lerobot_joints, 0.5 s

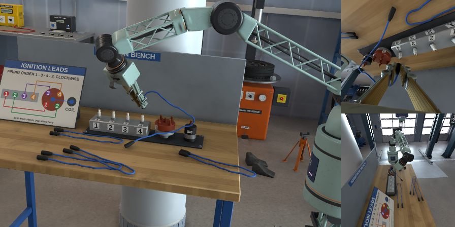R joints -11 61 53 -28 94 -45, 942 19 171, -32 -53 -78, 87 -50 -2, 16. Torso joints 162. Base. Camera 604 1558 692, 12 -93 -34, -99 -15 7
{"j1.pos": -11.0, "j2.pos": 61.1, "j3.pos": 52.6, "j4.pos": -27.5, "j5.pos": 93.7, "j6.pos": -44.5, "grip.pos": 9, "t1.pos": 161.8, "forward.pos": 0.0, "left.pos": 0.0, "turn_left.pos": 0.0}

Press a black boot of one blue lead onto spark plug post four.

{"j1.pos": -11.4, "j2.pos": 63.3, "j3.pos": 51.3, "j4.pos": -29.0, "j5.pos": 94.7, "j6.pos": -44.3, "grip.pos": 0, "t1.pos": 161.8, "forward.pos": 0.1, "left.pos": 0.0, "turn_left.pos": 0.0}
